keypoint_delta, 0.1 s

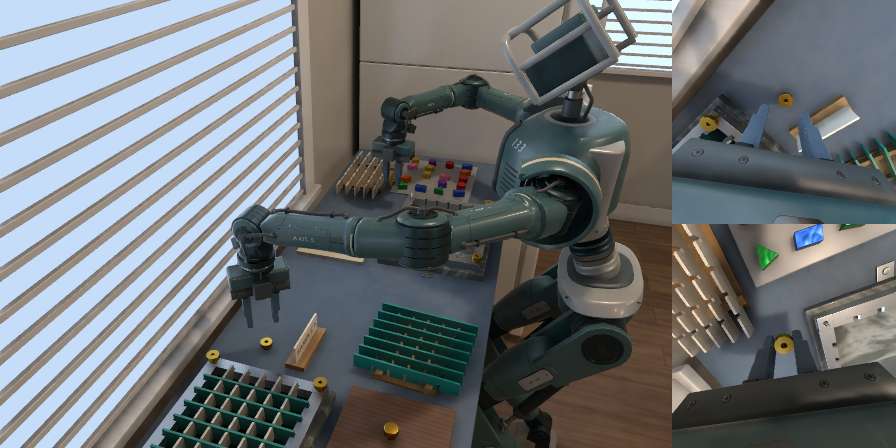R 152 720 1468, 0 100 0, 90 0 -44, 23. L -154 720 864, 0 100 0, 95 0 30, 40. Base. Camera 799, -1 51 86, 100 1 0

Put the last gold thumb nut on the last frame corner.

R508500496510500483493500513 L500500500
